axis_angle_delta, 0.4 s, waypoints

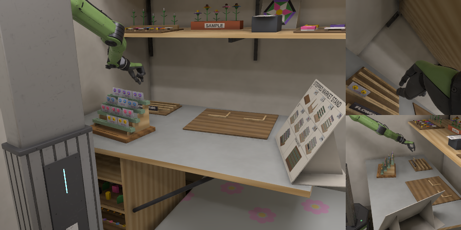R 235 -788 182, -19 -37 -91, 8 -93 36, 0, tips 20 37 125, 21 60 127, 6 34 78, -10 33 67. Base. Camera -1085 539 559, 61 -74 -30, -78 -63 -3

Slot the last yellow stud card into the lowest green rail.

position: 7.2 -2.6 1.9; rotation: 0.12 -0.47 0.88 11.6; thumb: 0.0 -0.1 0.0; index: 0.0 0.0 0.0; middle: 0.0 0.0 0.0; ring: 0.0 0.0 0.0
base: 0.0 0.0 0.0
